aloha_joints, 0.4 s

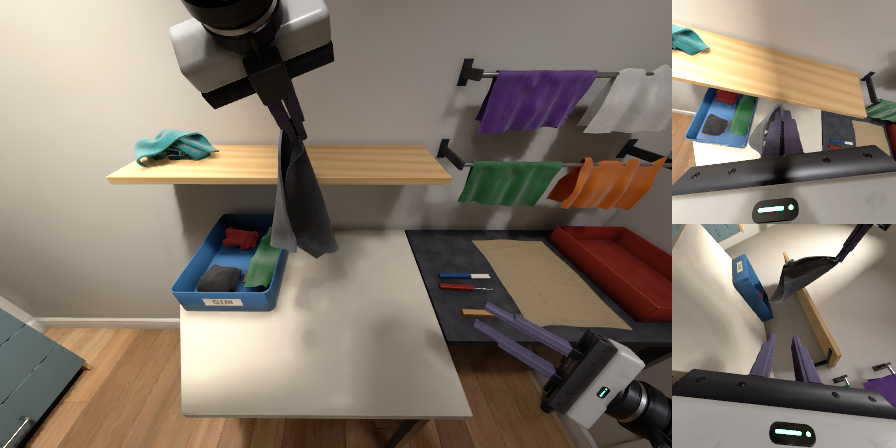R joints -32 24 32 115 123 -63 35, 378 -279 185, 68 74 0, 36 -34 87, 29. L joints 129 27 -89 103 -93 86 97, 515 60 478, 70 -7 -71, 21 -93 30, 3. Torso joints 394. Base. Head 0 38. Camera 156 0 576, 79 0 -61, 0 -100 0
[2.259, 0.475, -1.547, 1.806, -1.632, 1.504, 1.695, 0.02, -0.560, 0.423, 0.560, 2.011, 2.147, -1.097, 0.618, 0.23, 0.394, 0.000, 0.000, 0.000, -0.002, 0.659]

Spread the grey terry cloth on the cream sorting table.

[2.259, 0.475, -1.547, 1.806, -1.632, 1.504, 1.698, 0.01, -0.560, 0.423, 0.560, 2.011, 2.147, -1.096, 0.618, 0.23, 0.394, 0.000, 0.000, 0.000, -0.003, 0.659]
